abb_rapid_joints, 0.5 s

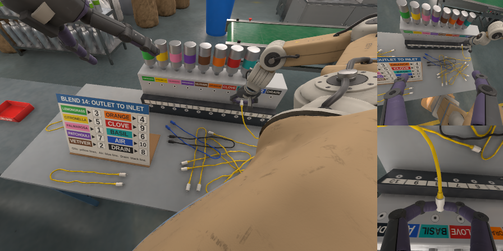R joints 63 96 -89 111 -54 -27 63, 270 -615 185, 25 -31 -92, 80 61 1, 9, tips 0 -13 128, 0 13 129. L joints 138 -10 -104 70 -36 41 -120, 365 -165 555, 11 -57 -81, -83 -51 25, 126, tips 0 75 146, 0 -74 147. Torso joints 663. Base. Head -45 52. Camera 66 -57 706, 43 -43 -79, -71 -71 0
T_ROB_R: MoveAbsJ [63.2,95.8,-88.7,110.7,-54.2,-27.5,63.2], vmax, fine, tool0;
T_ROB_R: g_MoveTo 8.8;
T_ROB_R: Set_thumb [0.0,-12.8,127.8];
T_ROB_R: Set_index [0.0,12.6,129.4];
T_ROB_L: MoveAbsJ [137.7,-10.2,-104.5,70.5,-36.2,41.3,-120.4], vmax, fine, tool0;
T_ROB_L: g_MoveTo 126.1;
T_ROB_L: Set_thumb [0.0,74.5,146.0];
T_ROB_L: Set_index [0.0,-74.1,146.5];
Set_torso [663.4];
Set_base [0.0,0.0,0.0];
Set_head [-45.0,52.1];

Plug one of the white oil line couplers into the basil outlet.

T_ROB_R: MoveAbsJ [62.4,91.2,-88.2,98.4,-52.7,-23.9,60.3], vmax, fine, tool0;
T_ROB_R: g_MoveTo 0.0;
T_ROB_R: Set_thumb [0.0,2.2,117.9];
T_ROB_R: Set_index [0.0,-12.4,111.4];
T_ROB_L: MoveAbsJ [137.8,-9.9,-104.3,71.0,-36.2,41.0,-120.3], vmax, fine, tool0;
Set_base [0.1,0.0,0.0];
